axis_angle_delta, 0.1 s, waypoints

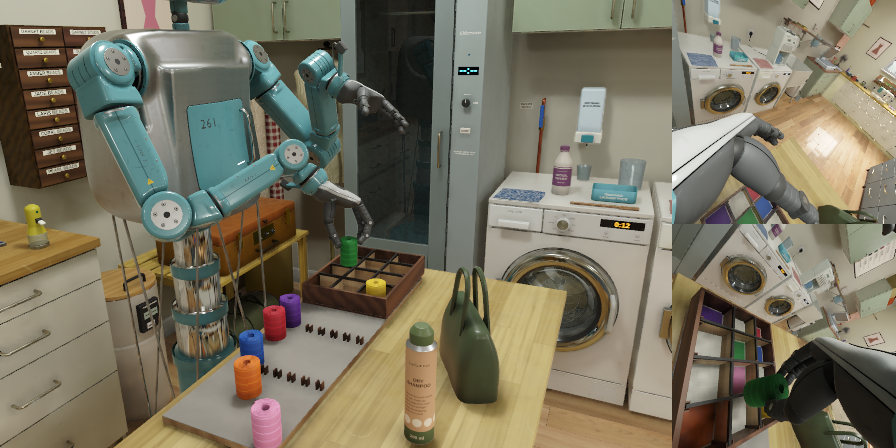R 444 6 149, 25 -19 -95, 71 70 4, 33, tips 15 22 124, 21 70 125, 5 70 125. L 464 165 394, 67 -59 -45, -48 -81 35, 96, tips 15 12 123, 21 -106 124, 4 -106 125. Base. Camera 922 -1004 551, -43 85 -31, 90 44 -2

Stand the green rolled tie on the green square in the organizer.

right position: 0.5 7.1 -0.8; rotation: 0.12 -0.53 0.84 0.9; gripper: 1.9; thumb: 0.1 1.4 -0.3; index: -0.1 -0.9 -0.2; middle: -0.1 -0.5 -0.2
left position: 0.0 -0.1 0.0; rotation: 0.55 0.04 -0.84 0.3
base: 0.0 0.0 0.0
